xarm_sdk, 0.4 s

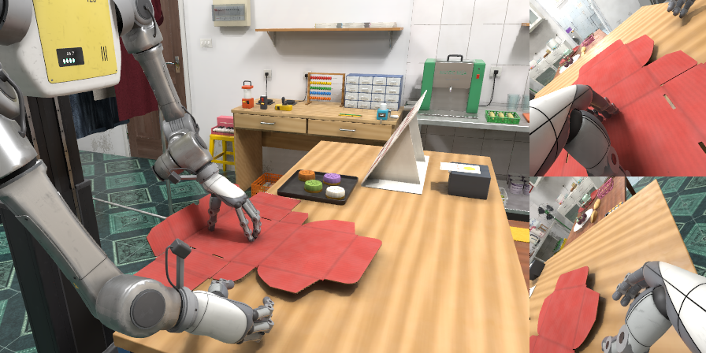R 661 -220 910, -18 92 -34, 91 2 -42, 56, tips 13 15 134, 25 87 135, 6 87 136, -12 88 131. L 481 49 867, 3 0 -100, -100 -2 -3, 104, tips 9 10 133, 25 -111 135, 6 -113 135, -11 -113 131. Base. Camera 943 -759 1366, -38 85 -35, 91 41 -1
right.set_servo_cartesian([660.9, -220.1, 910.0, -128.9, -57.4, 45.1])
right.set_gripper_position(459)
right.move_thumb(12.7, 14.5, 133.9)
right.move_index(25.2, 86.7, 135.5)
right.move_middle(6.2, 86.8, 135.5)
right.move_ring(-11.6, 87.6, 131.0)
left.set_servo_cartesian([480.6, 49.0, 866.8, -178.4, 0.1, -88.8])
left.set_gripper_position(850)
left.move_thumb(8.7, 10.3, 133.0)
left.move_index(24.6, -110.9, 135.3)
left.move_middle(6.3, -113.1, 135.1)
left.move_ring(-11.4, -113.3, 131.3)
base.move(0.0, 0.0, 0.0)

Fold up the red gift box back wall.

right.set_servo_cartesian([652.7, -219.3, 911.1, -127.8, -57.9, 44.1])
right.set_gripper_position(489)
right.move_thumb(12.7, 11.5, 133.9)
right.move_index(25.2, 89.7, 135.5)
right.move_middle(6.2, 89.8, 135.5)
right.move_ring(-11.6, 90.6, 131.0)
left.set_servo_cartesian([481.0, 49.7, 873.8, -178.3, 0.1, -88.7])
left.move_thumb(8.4, 9.4, 133.0)
left.move_index(24.9, -112.5, 134.8)
left.move_middle(6.8, -113.6, 135.0)
left.move_ring(-11.4, -113.2, 131.3)
base.move(0.1, 0.0, 0.0)
